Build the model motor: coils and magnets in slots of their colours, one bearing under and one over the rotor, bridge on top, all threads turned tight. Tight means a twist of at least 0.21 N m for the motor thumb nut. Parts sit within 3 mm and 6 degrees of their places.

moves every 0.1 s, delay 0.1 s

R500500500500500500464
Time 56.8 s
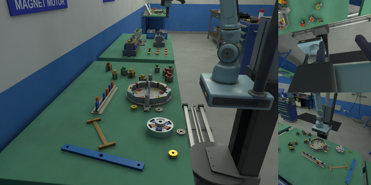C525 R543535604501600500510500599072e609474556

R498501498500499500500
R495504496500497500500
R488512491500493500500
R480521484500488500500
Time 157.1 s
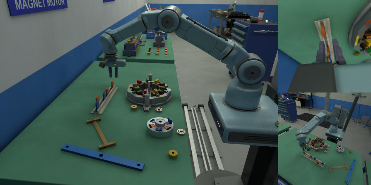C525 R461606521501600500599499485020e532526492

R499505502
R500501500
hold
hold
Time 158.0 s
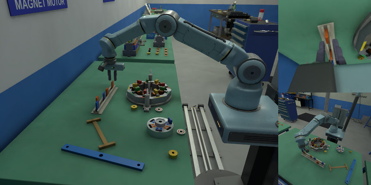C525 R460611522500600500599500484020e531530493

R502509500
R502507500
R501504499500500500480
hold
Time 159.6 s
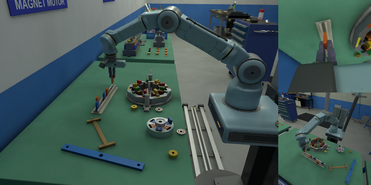C525 R462604520500600500599500488007e533524491

R529479459500480499500e527458483
R532489454501478499500e526464481
R533496452500477500500e525468481
R533499452500476500500e524472482
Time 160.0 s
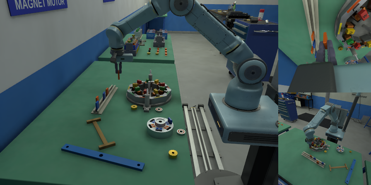C525 R474594503500600501599500516007e545506484

R533500452500477499500
R534500452500477499500
R534500452500477500500
R534499452500477500500
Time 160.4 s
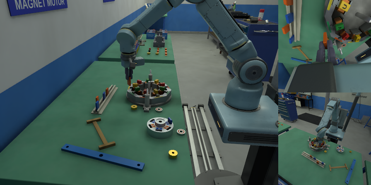C525 R488594482500600501587499550007e555495476

R534500450500476499500
R533500452500477499500
R533501453500477500500
R533505452499477500500
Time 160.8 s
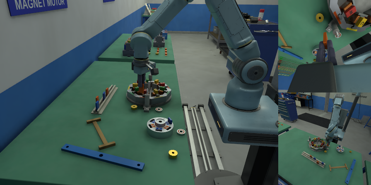C525 R503593460500600501563499577007e564488468

R532511454500478500500
R529520459500479499500
R524524465500483499500
R516523476500489500500
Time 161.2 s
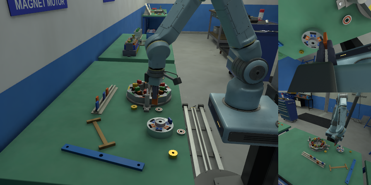C525 R517598440500600501533499594007e567486461

R511519485500493500500
R505512493
R501506498499499500500
hold
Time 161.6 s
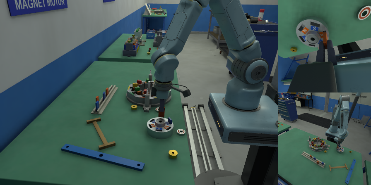C525 R522607432501600501522499598007e563489456

R500500501500500500500
hold
hold
hold
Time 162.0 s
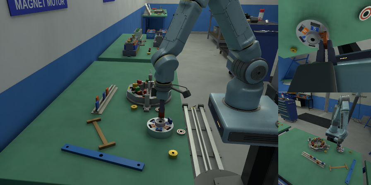C525 R522607432500600500521500598007e563489456

R501501500
R501503500500499500500
R500505500
R500505500
R500505500
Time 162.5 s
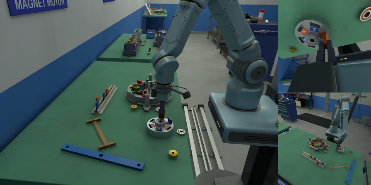C525 R522609432500600500520500598007e562490455

R500505500
R500506500
R500506500
R500506500
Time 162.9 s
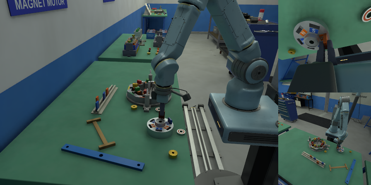C525 R522611432500600500521500598007e561491455

R500507500
R500507500
R500507500
R500507500
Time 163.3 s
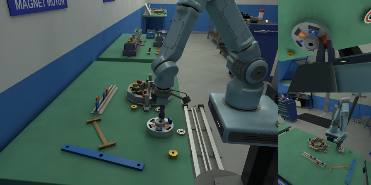C525 R522613432500600500521500598007e559492454

R500506500
R500506500
R500505500
hold
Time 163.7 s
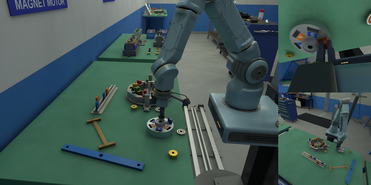C525 R522616432500600500521500598007e558494453

R500500500
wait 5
R500500501500500500510
hold
hold
hold
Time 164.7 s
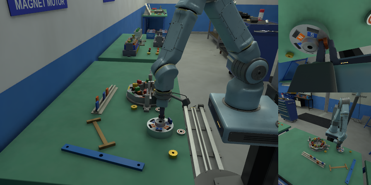C525 R522616432500600500520500598015e558494453

R500499500
R500495499
R499489499
R498482500500501500500
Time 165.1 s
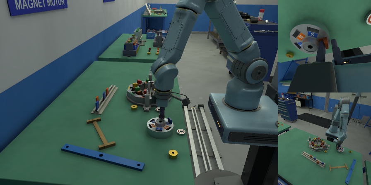C525 R522615432500600500521500598017e558493453

R494481503500504500503
R486488511500509500500
R476496520500515499500
R464499529500522499500
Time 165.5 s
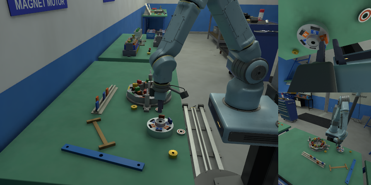C525 R519608434500600500527500596020e562490456

R457500534500527500500
R453501536500530500500
R452500537500530500500
R452500537500530501500
